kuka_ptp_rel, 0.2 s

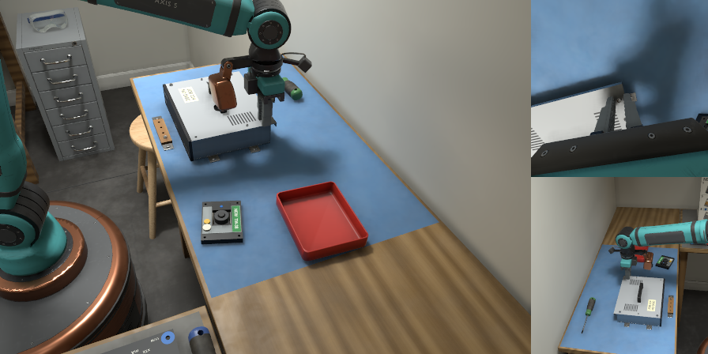R joints 24 5 102 0 73 168, 641 -257 70, 0 0 -100, -20 -98 0, 16. Camera 195 -957 633, 40 62 -67, 85 -52 3

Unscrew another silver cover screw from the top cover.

PTP_REL {A1 -0.06, A2 -0.11, A3 0.09, A4 -0.29, A5 -0.24, A6 -22.75}
GRIP(0.2)
